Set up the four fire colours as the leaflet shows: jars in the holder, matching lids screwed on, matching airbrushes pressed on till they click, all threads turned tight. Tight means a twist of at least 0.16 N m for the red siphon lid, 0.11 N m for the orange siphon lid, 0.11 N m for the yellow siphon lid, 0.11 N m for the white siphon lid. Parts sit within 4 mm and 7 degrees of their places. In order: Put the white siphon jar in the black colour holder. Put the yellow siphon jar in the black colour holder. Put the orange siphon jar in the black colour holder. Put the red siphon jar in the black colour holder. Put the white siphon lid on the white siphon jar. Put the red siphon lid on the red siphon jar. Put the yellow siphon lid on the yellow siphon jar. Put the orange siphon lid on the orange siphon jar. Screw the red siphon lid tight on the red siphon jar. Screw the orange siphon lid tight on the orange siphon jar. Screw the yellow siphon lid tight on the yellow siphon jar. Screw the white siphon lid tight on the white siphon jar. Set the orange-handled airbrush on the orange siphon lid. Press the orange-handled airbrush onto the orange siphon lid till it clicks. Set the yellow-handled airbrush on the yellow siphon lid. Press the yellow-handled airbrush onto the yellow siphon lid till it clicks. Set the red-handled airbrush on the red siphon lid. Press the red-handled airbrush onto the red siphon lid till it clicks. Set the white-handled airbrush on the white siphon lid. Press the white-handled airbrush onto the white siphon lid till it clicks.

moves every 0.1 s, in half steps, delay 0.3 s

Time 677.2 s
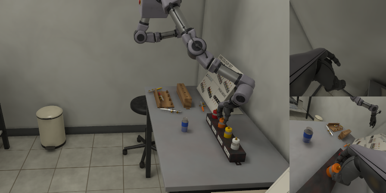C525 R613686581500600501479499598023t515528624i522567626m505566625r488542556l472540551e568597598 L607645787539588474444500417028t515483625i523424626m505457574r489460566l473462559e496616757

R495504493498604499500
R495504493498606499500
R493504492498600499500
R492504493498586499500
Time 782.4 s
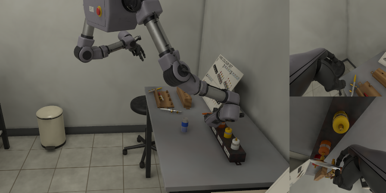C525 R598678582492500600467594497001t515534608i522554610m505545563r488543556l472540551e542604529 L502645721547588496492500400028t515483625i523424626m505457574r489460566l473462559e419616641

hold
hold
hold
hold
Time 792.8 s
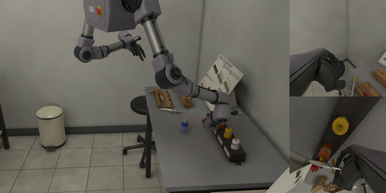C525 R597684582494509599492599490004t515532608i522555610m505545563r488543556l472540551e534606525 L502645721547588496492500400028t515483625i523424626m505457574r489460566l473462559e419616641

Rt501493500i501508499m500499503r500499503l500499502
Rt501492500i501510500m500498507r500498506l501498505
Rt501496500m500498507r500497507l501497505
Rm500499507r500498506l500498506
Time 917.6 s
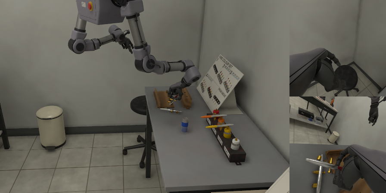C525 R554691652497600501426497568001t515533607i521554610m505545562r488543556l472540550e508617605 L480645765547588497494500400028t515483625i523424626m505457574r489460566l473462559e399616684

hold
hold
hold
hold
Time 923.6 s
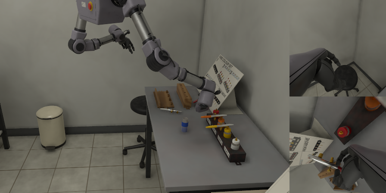C525 R589675622489495599523597507001t516533607i521554610m505545562r488543556l472540550e523601567 L480645765547588497494500400028t515483625i523424626m505457574r489460566l473462559e399616684

R508494489505528525500
R508494489505528525500
R507494490505528528500
R507494490505528528500
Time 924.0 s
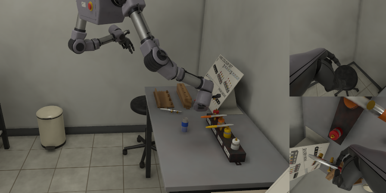C525 R592673619510493599505600507001t516533607i521554610m505545562r488543556l472540550e520599562 L480645765547588497494500400028t515483625i523424626m505457574r489460566l473462559e399616684

R507492490505526525500
R507494490505526525500
R509502491504524522500
R507514492503520520500
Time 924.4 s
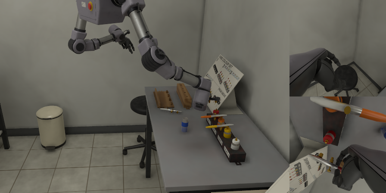C525 R594672617532493595487599511001t516533607i521554610m505545562r488543556l472540550e518597558 L480645765547588497494500400028t515483625i523424626m505457574r489460566l473462559e399616684

R505526496502512513500
R503534499
R499524502
R499510502
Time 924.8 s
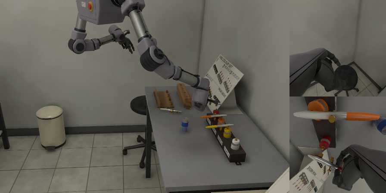C525 R596675615546497589475595516001t516533607i521554610m505545562r488543556l472540550e517598558 L480645765547588497494500400028t515483625i523424626m505457574r489460566l473462559e399616684

hold
hold
R500500500
hold
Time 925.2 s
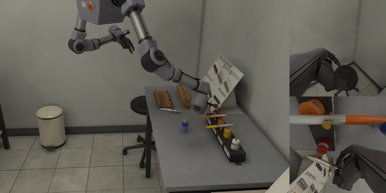C525 R596678615546497589475595516001t516533607i521554610m505545562r488543556l472540550e518599561 L480645765547588497494500400028t515483625i523424626m505457574r489460566l473462559e399616684

hold
hold
hold
hold
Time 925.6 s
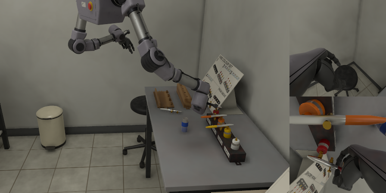C525 R596678615546497589475595516001t516533607i521554610m505545562r488543556l472540550e518599561 L480645765547588497494500400028t515483625i523424626m505457574r489460566l473462559e399616684

hold
hold
hold
hold
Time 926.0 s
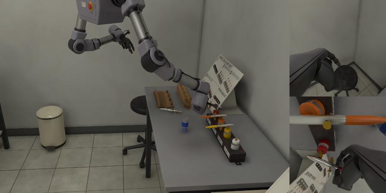C525 R596678615546497589475595516001t516533607i521554610m505545562r488543556l472540550e518599561 L480645765547588497494500400028t515483625i523424626m505457574r489460566l473462559e399616684

hold
hold
hold
hold
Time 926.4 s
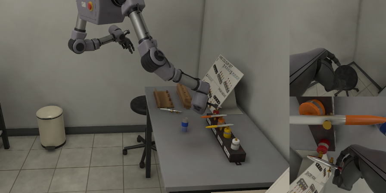C525 R596678615546497589475595516001t516533607i521554610m505545562r488543556l472540550e518599561 L480645765547588497494500400028t515483625i523424626m505457574r489460566l473462559e399616684

hold
hold
hold
hold
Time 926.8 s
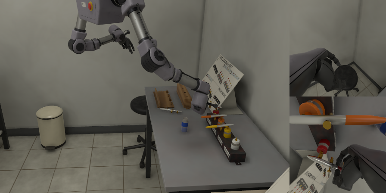C525 R596678615546497589475595516001t516533607i521554610m505545562r488543556l472540550e518599561 L480645765547588497494500400028t515483625i523424626m505457574r489460566l473462559e399616684

hold
hold
hold
hold
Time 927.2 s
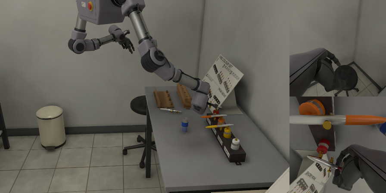C525 R596678615546497589475595516001t516533607i521554610m505545562r488543556l472540550e518599561 L480645765547588497494500400028t515483625i523424626m505457574r489460566l473462559e399616684

hold
hold
hold
hold
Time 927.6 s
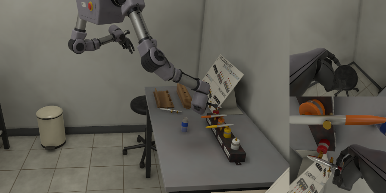C525 R596678615546497589475595516001t516533607i521554610m505545562r488543556l472540550e518599561 L480645765547588497494500400028t515483625i523424626m505457574r489460566l473462559e399616684

hold
hold
hold
hold
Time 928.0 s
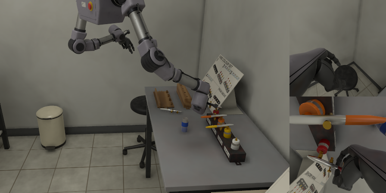C525 R596678615546497589475595516001t516533607i521554610m505545562r488543556l472540550e518599561 L480645765547588497494500400028t515483625i523424626m505457574r489460566l473462559e399616684

hold
hold
hold
hold
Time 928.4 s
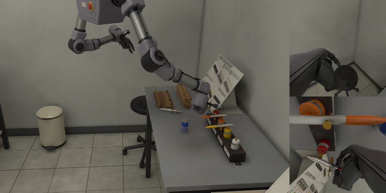C525 R596678615546497589475595516001t516533607i521554610m505545562r488543556l472540550e518599561 L480645765547588497494500400028t515483625i523424626m505457574r489460566l473462559e399616684

hold
hold
hold
hold
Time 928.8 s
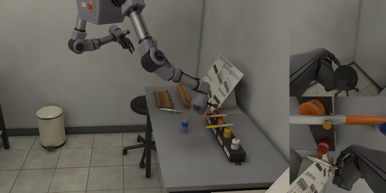C525 R596678615546497589475595516001t516533607i521554610m505545562r488543556l472540550e518599561 L480645765547588497494500400028t515483625i523424626m505457574r489460566l473462559e399616684

hold
hold
hold
hold
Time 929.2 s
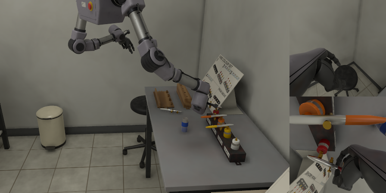C525 R596678615546497589475595516001t516533607i521554610m505545562r488543556l472540550e518599561 L480645765547588497494500400028t515483625i523424626m505457574r489460566l473462559e399616684

hold
Rt501508496i499493496
hold
hold
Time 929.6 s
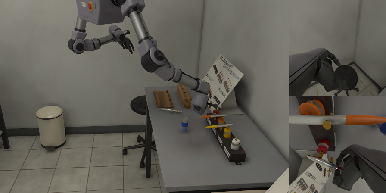C525 R596678615546497589475595516001t516533607i521554610m505545562r488543556l472540550e518599561 L480645765547588497494500400028t515483625i523424626m505457574r489460566l473462559e399616684

hold
hold
hold
hold
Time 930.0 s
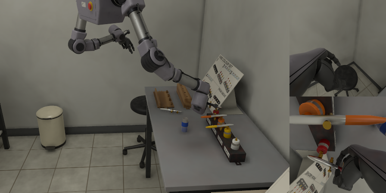C525 R596678615546497589475595516001t515533607i522554610m505545562r488543556l472540550e518599561 L480645765547588497494500400028t515483625i523424626m505457574r489460566l473462559e399616684

hold
hold
hold
R501500498496496498500
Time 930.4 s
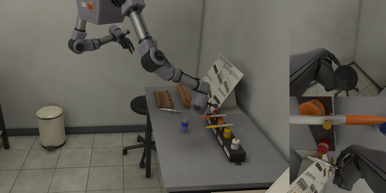C525 R596678615546497589475595516001t515533607i522554610m505545562r488543556l472540550e518599561 L480645765547588497494500400028t515483625i523424626m505457574r489460566l473462559e399616684

R501502498494490494500
R503502499494488494500
R502502501496490495500
R500504500497494496500
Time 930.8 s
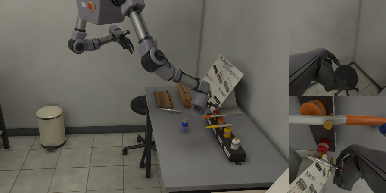C525 R596678615543498590476596514001t515533607i522554610m505545562r488543556l472540550e518599562 L480645765547588497494500400028t515483625i523424626m505457574r489460566l473462559e399616684

R498508499
R500510500
R500510500
R500510500
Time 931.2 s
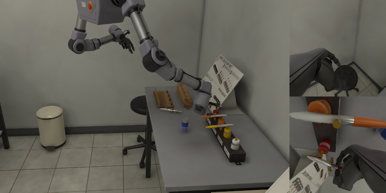C525 R596679615538499592478597510001t515533607i522554610m505545562r488543556l472540550e520600563 L480645765547588497494500400028t515483625i523424626m505457574r489460566l473462559e399616684

R500510500
R500506500
hold
hold
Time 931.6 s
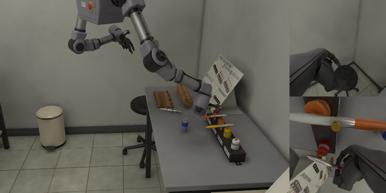C525 R596681615538499592478597511001t515533607i522554610m505545562r488543556l472540550e521601565 L480645765547588497494500400028t515483625i523424626m505457574r489460566l473462559e399616684

R500500500
hold
hold
hold
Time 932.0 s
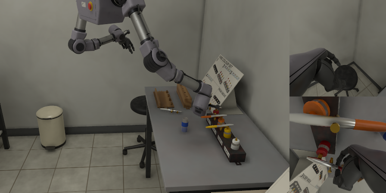C525 R596682615538499592478597510001t515534607i522554610m505545562r488543556l472540550e521601566 L480645765547588497494500400028t515483625i523424626m505457574r489460566l473462559e399616684

R501500503
hold
hold
hold
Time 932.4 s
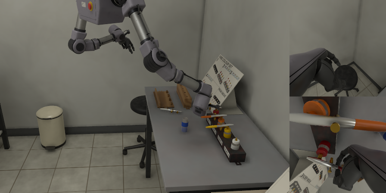C525 R596682615538499592478597510001t515534607i522554610m505545562r488543556l472540550e521601566 L480645765547588497494500400028t515483625i523424626m505457574r489460566l473462559e399616684

hold
hold
Rt502507498i499492495
hold
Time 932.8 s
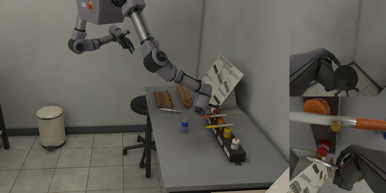C525 R596682616538499592478597510001t515534607i522554610m505545562r488543556l472540550e521601566 L480645765547588497494500400028t515483625i523424626m505457574r489460566l473462559e399616684

hold
hold
hold
hold
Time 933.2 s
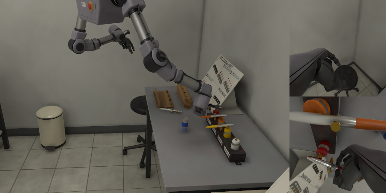C525 R596682616538499592478597510001t515533607i521554610m505545562r488543556l472540550e521601566 L480645765547588497494500400028t515483625i523424626m505457574r489460566l473462559e399616684

hold
hold
hold
hold
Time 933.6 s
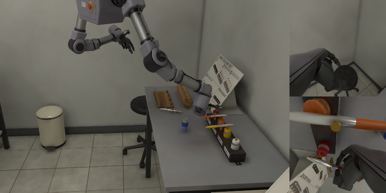C525 R596682616538499592478597510001t515533607i521554610m505545562r488543556l472540550e521601566 L480645765547588497494500400028t515483625i523424626m505457574r489460566l473462559e399616684

hold
hold
hold
hold
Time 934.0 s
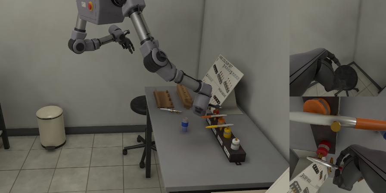C525 R596682616538499592478597510001t515533607i521554610m505545562r488543556l472540550e521601566 L480645765547588497494500400028t515483625i523424626m505457574r489460566l473462559e399616684

hold
hold
hold
R500502500496500495500
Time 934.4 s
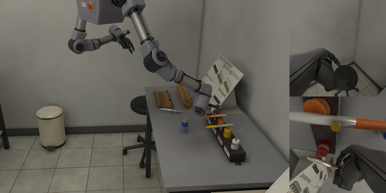C525 R596682616538499592478597510001t515533607i521554610m505545562r488543556l472540550e521601566 L480645765547588497494500400028t515483625i523424626m505457574r489460566l473462559e399616684

R497506501492500489500
R496510500491498484500
R496512500487498482500
R497508501490500485500
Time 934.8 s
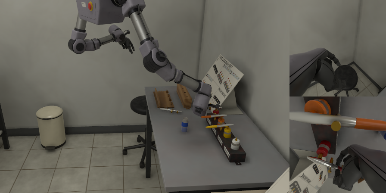C525 R596682616538500592482598508001t515533607i521554610m505545562r488543556l472540550e519601565 L480645765547588497494500400028t515483625i523424626m505457574r489460566l473462559e399616684

R496506503493500487500t502506498i499494497
R497504501495500493500t501502499i500498499
Rt500499500i500501500
hold
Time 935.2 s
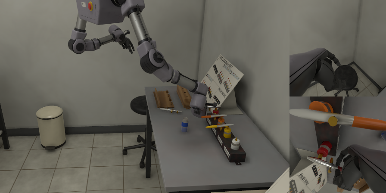C525 R595684616537502593493600501001t515533607i521554610m505545562r488543556l472540550e516602565 L480645765547588497494500400028t515483625i523424626m505457574r489460566l473462559e399616684

Rt500499500
Rt500499500i500501500
Rt500497500i500503499
Rt500493501i501509499m500499503r500499503l500499503
